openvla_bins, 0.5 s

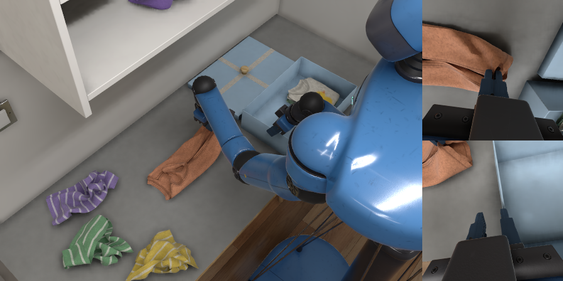R 216 -40 1550, -37 30 88, 64 -60 47, 28. L -2 -52 1625, 9 52 85, 64 -68 35, 4. Base. Camera 1333, 1 -61 -79

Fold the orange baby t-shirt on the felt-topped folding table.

128 128 128 128 128 128 75 125 128 120 132 130 127 16 128 128 128
